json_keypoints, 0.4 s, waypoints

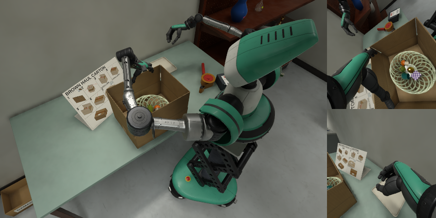R 603 -237 348, 1 58 -82, 96 21 16, 16, tips 15 31 124, 21 62 125, 4 62 126, -12 63 122, -28 65 109. L 505 146 349, 6 14 -99, -1 99 14, 96, tips 15 36 106, 21 -130 107, 4 -130 108, -13 -131 105, -30 -123 86. Base. Camera -81 661 1104, 38 -46 -80, -77 -64 1
{"right": {"points": [602.1, -306.0, 445.8, 585.9, -240.6, 344.9, 620.3, -233.1, 350.6], "thumb": [15.4, 31.4, 124.2], "index": [21.1, 62.0, 125.4], "middle": [4.3, 61.9, 125.7], "ring": [-12.4, 62.9, 121.7], "little": [-27.8, 64.9, 109.2]}, "left": {"points": [498.2, 129.5, 467.3, 504.7, 203.6, 356.7, 506.0, 88.7, 340.7], "thumb": [15.4, 36.4, 106.3], "index": [21.4, -129.9, 107.0], "middle": [3.8, -130.3, 108.1], "ring": [-12.6, -130.7, 104.6], "little": [-30.0, -123.2, 85.6]}, "base": [0.0, 0.0, 0.000]}

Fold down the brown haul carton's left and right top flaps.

{"right": {"points": [601.6, -305.6, 446.3, 584.8, -240.3, 345.3, 619.9, -232.7, 351.0], "thumb": [15.0, 30.1, 124.5], "index": [21.1, 62.2, 125.5], "middle": [4.4, 61.8, 125.8], "ring": [-12.4, 63.2, 121.7], "little": [-27.7, 64.5, 109.3]}, "left": {"points": [497.8, 130.2, 467.4, 504.3, 204.2, 356.7, 505.6, 89.3, 340.8], "thumb": [15.5, 36.8, 106.0], "index": [21.3, -130.3, 107.0], "middle": [3.8, -130.4, 108.0], "ring": [-12.5, -130.7, 104.5], "little": [-30.4, -124.7, 83.4]}, "base": [-10.0, 34.1, -0.034]}
